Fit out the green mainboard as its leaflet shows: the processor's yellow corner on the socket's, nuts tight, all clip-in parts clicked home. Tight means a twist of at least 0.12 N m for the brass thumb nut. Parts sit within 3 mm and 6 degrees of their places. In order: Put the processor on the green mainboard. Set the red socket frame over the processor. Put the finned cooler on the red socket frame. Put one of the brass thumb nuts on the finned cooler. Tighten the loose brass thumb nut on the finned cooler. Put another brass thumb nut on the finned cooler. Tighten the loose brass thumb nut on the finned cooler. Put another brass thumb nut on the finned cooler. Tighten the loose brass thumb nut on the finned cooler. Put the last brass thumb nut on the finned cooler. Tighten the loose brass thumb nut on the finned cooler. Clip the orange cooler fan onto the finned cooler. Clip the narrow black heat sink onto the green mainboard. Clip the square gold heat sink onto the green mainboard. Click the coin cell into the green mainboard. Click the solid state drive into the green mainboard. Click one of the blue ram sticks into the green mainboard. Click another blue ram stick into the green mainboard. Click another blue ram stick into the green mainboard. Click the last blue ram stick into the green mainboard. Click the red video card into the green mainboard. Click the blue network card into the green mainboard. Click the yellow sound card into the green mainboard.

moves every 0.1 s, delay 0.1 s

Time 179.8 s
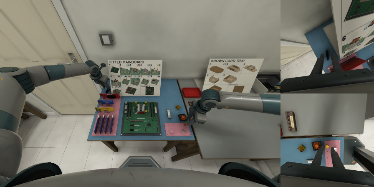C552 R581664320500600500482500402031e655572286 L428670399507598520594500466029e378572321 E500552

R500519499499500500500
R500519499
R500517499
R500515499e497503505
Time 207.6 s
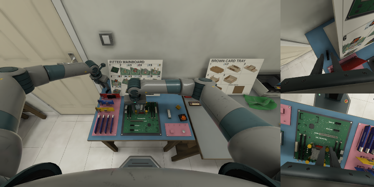C552 R494666339500600500400500504017e579598332 L428670399507598520594500466029e378572320 E500552

R501499499500575500500
R501499499500571500500
R501499499500551500500
R501499499500529500500
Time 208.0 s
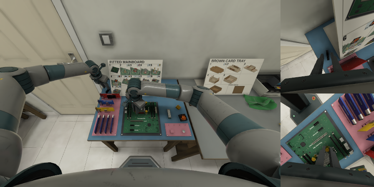C552 R494667339500600500437500577017e578608327 L428670399507598520594500466029e378572320 E500552

hold
hold
hold
hold
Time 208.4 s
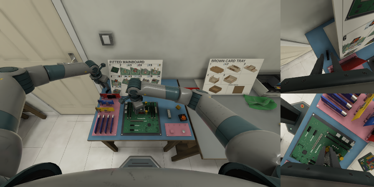C552 R494667339500600500458500591017e577610326 L428670399507598520594500466029e378572320 E500552

R501499499500475500510
R501499499500450500508
R501499499500431500500
R500499499500424500500e503469517
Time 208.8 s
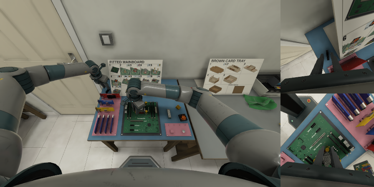C552 R494667339500600500432500573025e578608327 L428670399507598520594500466029e378572320 E500552

R501499499500422500500
R501498499500421500500
R501499499500421500500
R501499499500421501500
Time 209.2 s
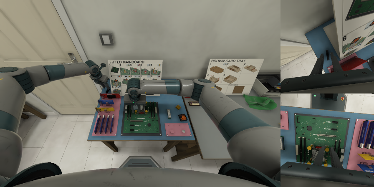C552 R494667339501600500400501494025e578598332 L428670399507598520594500466029e378572320 E500552

R501499498499422500500
R501498499500422500500
R501498499500422500500
R501499499500421501500
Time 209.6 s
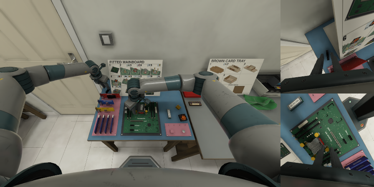C552 R494667339500600501451501413025e578588337 L428670399507598520594500466029e378572320 E500552

R501499499499421500500e496474509
R501499499499421500500
R501499499500421500500
R501499499500422500500
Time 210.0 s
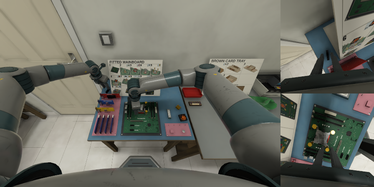C552 R494667339500600500527500404025e577582339 L428670399507598520594500466029e378572320 E500552

R501499499500423500500
R501499499500424500500
R501499499500424500500
R501499499500425500500
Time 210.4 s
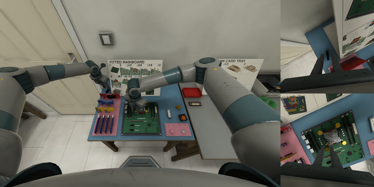C552 R494667339500600500595500468025e575574341 L428670399507598520594500466029e378572320 E500552

R501499499500425500500
R501499499500426500500
R501498499500442500500
R501499499500465500500
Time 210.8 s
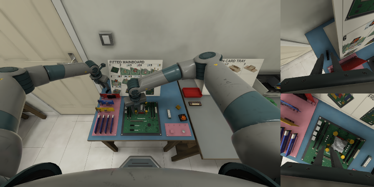C552 R494667339500600500592500540025e574570342 L428670399507598520594500466029e378572320 E500552

hold
hold
R501499499
hold
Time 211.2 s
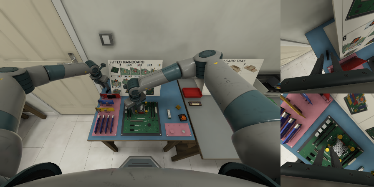C552 R494667339500600500581500558025e573568343 L428670399507598520594500466029e378572320 E500552

R501499499500507500475e499500500
R501499499500527500500
R501499499500549500500
R501499499500565500500
R501499499500571500500
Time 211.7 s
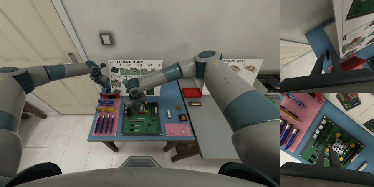C552 R494667339500600500593500537016e573569342 L428671399507598520594500466029e378572320 E500552

R501499499500573500500
R501499499500573500500e505517496
R501499499500573500500
R501499499500573500500
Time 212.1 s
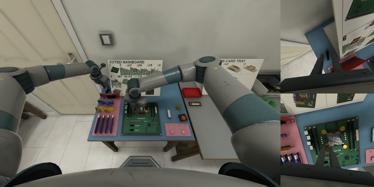C552 R494667339500600500586500449016e576576341 L428671399507598520594500466029e378572320 E500552

R501499499500574500500
R501499499500574500500
R500499499500574501500
R500499499500573501500e504518494
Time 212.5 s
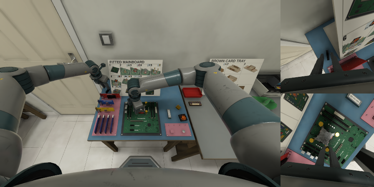C552 R494667339500600500531500405016e577581339 L428670399507598520594500466029e378572320 E500552

R500499499500573501500
R501499499500573500500
R501499499500573500500
R501499499500574500500
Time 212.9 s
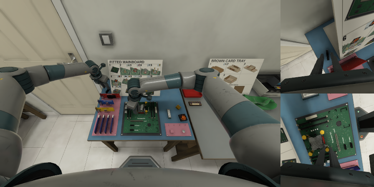C552 R494667339500600500451500413016e578587337 L428670399507598520594500466029e378572320 E500552

R501499499500574500500
R501499499500571500500
R501499499500563500500
R501499499500555500500
